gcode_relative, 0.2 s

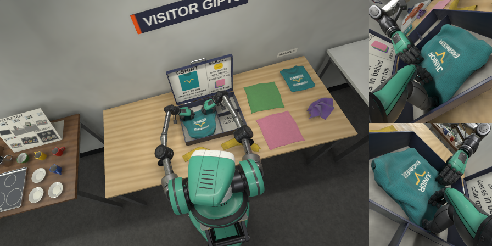R 679 -121 827, 3 1 -100, 2 100 1, 45, tips 15 16 124, 21 76 126, 4 77 125, -12 78 121, -28 80 109. L 674 54 829, 5 -1 -100, 1 100 -1, 46, tips 15 -17 124, 21 -77 126, 4 -77 125, -12 -78 122, -28 -80 109. Base. Camera -155 25 2270, 48 4 -87, -21 -97 -16

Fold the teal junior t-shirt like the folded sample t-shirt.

T1 G91 G1 X0.0 Y0.0 Z0.0 A0.0 B0.0 C0.0 S46.6
T2 G91 G1 X-0.3 Y-0.2 Z-1.3
T2 M100 (index) 0.9 0.5 -1.0
